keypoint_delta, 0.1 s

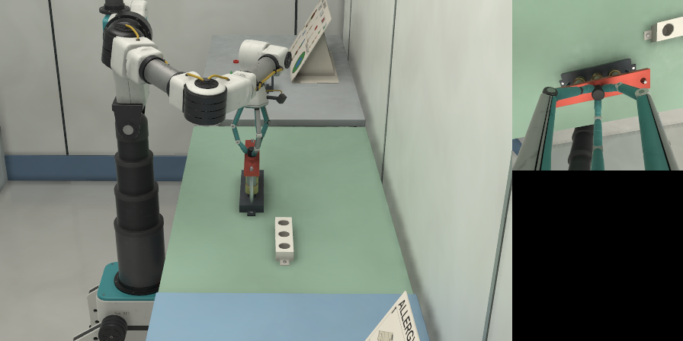R -11 966 2096, -2 100 -1, -68 -2 -73, 19, tips 0 -14 198, 13 9 199, -15 9 199. Base. Camera 1109, 0 44 90, 100 0 0

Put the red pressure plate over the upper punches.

R500500500488499488510500512t500500499i500500501m500500501 B500500500
